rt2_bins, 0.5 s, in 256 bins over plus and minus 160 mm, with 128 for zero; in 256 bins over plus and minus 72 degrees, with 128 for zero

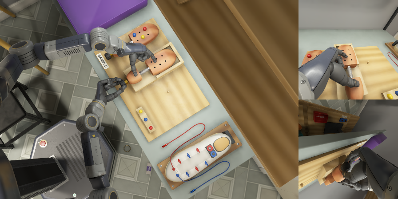R 486 93 65, 99 -4 -16, -5 84 -53, 26, tips 15 26 124, 24 67 125, 6 66 125, -10 42 57, -22 41 52. L 610 94 101, -3 -66 -75, -100 -4 8, 61, tips 19 5 124, 15 -97 125, 6 -44 74, -10 -40 66, -21 -39 60. Base. Camera 421 -196 1329, 10 13 -99, 83 -56 1

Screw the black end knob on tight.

0 128 128 127 78 132 135 161 128 122 129 128 134 128 128 132 128 128 128 127 128 128 128 128 128 128 128 128 128 134 128 128 128 128 128 128 128 128 128 128 128 128 128 128 128 128 128 128
